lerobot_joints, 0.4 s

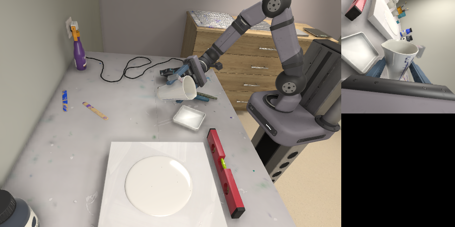R joints 49 28 125 88 74 -31, 500 -103 110, 79 56 -27, 48 -28 83, 77. Torso joints 673. Camera 766 502 557, -30 -70 -65, -95 29 12
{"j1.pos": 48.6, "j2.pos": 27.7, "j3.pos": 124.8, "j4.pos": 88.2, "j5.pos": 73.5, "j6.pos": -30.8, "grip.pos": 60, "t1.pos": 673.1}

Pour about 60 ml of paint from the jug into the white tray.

{"j1.pos": 49.0, "j2.pos": 30.6, "j3.pos": 128.5, "j4.pos": 94.0, "j5.pos": 75.3, "j6.pos": -52.9, "grip.pos": 52, "t1.pos": 673.2}
